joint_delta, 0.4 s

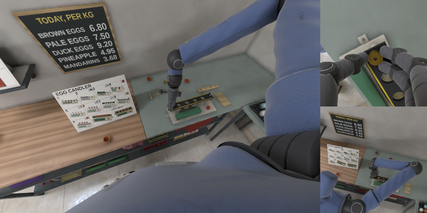R joints 103 40 -128 128 -61 -9 -162, 557 -212 97, 0 0 -100, 90 -44 0, 19, tips 0 -21 177, 15 20 179, -15 20 179. Torso joints 805. Base. Head -14 56. Camera 125 -24 788, 54 -13 -83, -25 -97 0

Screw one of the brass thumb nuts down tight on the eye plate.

R487506521498484502770482t500528485i500475489m500475489 T498 B500500500
